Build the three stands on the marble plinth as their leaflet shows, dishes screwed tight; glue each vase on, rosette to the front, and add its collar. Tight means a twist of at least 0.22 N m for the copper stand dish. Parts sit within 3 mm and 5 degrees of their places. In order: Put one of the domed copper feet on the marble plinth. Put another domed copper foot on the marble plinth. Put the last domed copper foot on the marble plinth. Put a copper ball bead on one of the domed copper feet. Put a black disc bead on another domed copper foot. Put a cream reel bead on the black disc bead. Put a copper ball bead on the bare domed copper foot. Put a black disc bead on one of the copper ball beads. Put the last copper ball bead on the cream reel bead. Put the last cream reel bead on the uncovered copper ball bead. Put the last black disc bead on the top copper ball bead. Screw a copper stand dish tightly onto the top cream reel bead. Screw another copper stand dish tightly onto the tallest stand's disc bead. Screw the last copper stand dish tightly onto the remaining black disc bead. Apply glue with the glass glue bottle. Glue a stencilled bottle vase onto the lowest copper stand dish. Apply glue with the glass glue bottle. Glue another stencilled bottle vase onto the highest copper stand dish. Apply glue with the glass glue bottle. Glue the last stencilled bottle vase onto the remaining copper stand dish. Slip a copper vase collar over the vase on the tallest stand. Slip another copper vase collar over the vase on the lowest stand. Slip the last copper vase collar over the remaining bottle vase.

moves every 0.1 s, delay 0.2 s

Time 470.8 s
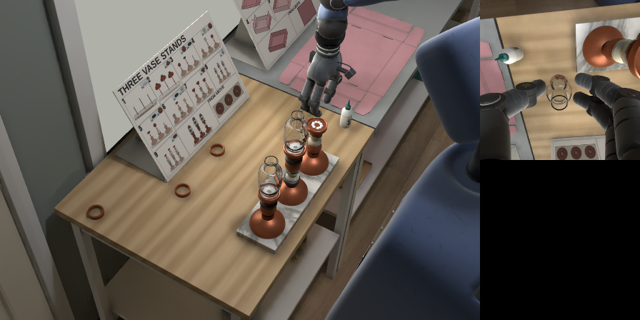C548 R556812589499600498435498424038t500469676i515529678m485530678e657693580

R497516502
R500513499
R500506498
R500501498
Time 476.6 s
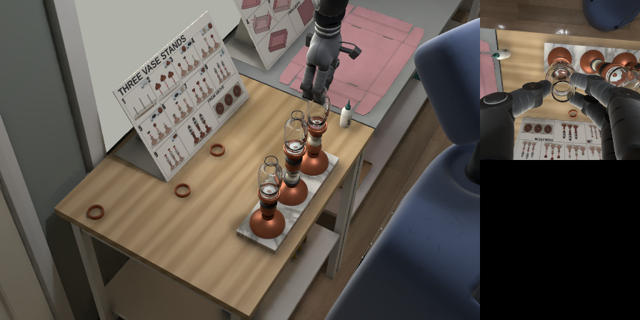C548 R554776559500600498449498414023t500477676i515524678m485523678e657663572

R500501498e501500500
R500501498
hold
hold
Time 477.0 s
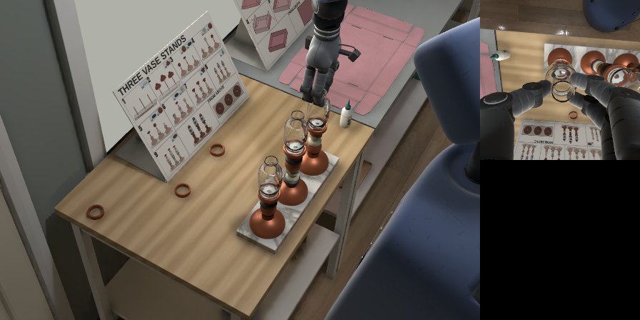C548 R554778559501600498449498414023t500477676i515523678m485523678e656663572

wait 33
R499499499
R499498499
R500497499
hold
hold
R499497498m500494498
hold
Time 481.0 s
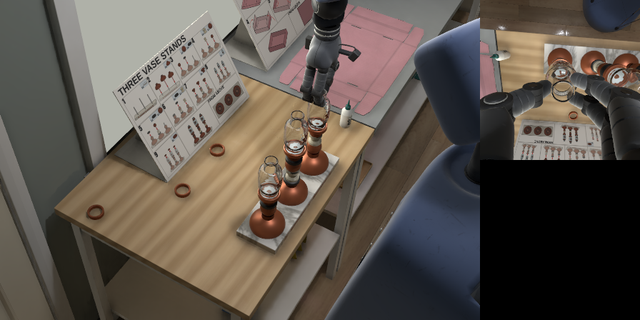C548 R554777559501600498449499414023t500477676i515524678m485523678e656663572

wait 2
Rt500504499i500497499m500497499
R500497499t500501500i500500501m500500501
R500496499t500499500i500502500m500502500
R500495499t500497500i500503500m500503500
R500489498t500496499i500503499m500504499
R500483498t500491500i500507500m500508500
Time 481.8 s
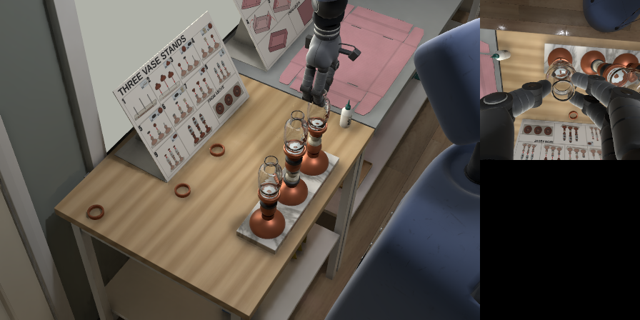C548 R554777559501600498449499414027t500476677i515526679m485525678e656663572

R500478498t500492500i500506500e504483493
R500476498i500504500e503476490
R499483498e502482492
R499493498t500499500e502496498
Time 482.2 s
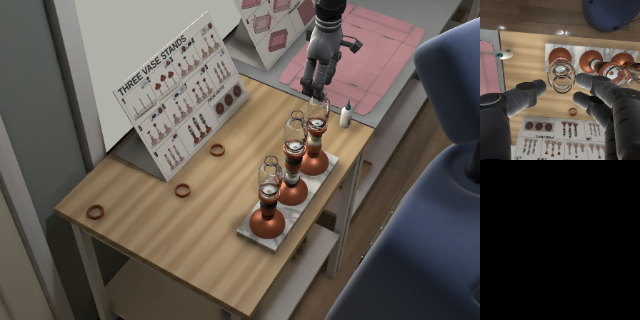C548 R554769559501600498449498414043t500467677i515532678m485532678e657656569

Re502501500
hold
hold
Rt500499500
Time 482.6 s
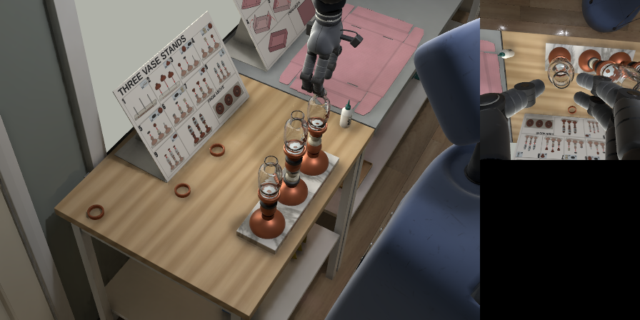C548 R554767559501600498449498414044t500466677i515533678m485532678e657654568

Rt500491503i500508502m500509503
Rt500476506i500523504m500526505
Rt500456503i500543503m500545502
Rt500457498i500543498m500545497
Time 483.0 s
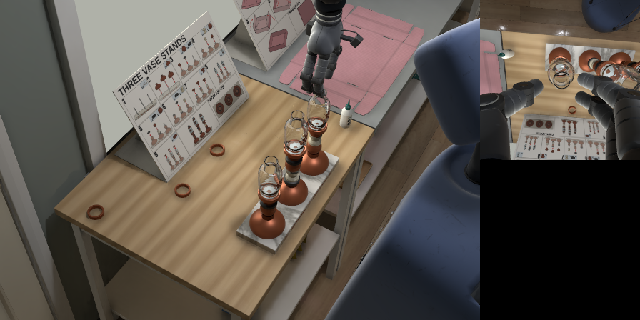C548 R554767559501600498449498414064t500455680i515542681m485543681e657654568

Rt500469495i500529496m500528496
Rt500484495i500518495m500515496
Rt500492497i500509498
Rm500504499
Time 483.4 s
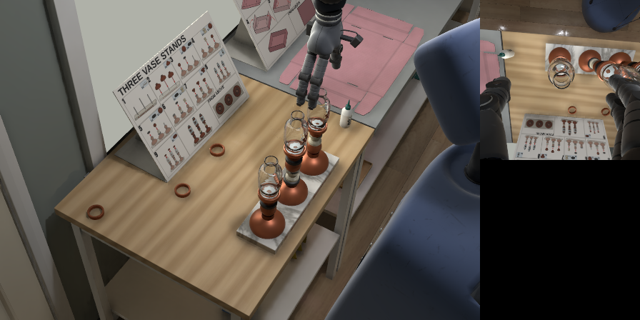C548 R554767559501600498449498414152t500411678i515586679m485587679e657654568

R499500500t500503500i500496500m500497500
R491504508t500512500i500488500m500488500
R481510517t500512500i500489500
R469518527t500510499i500490499m500490499e471509510
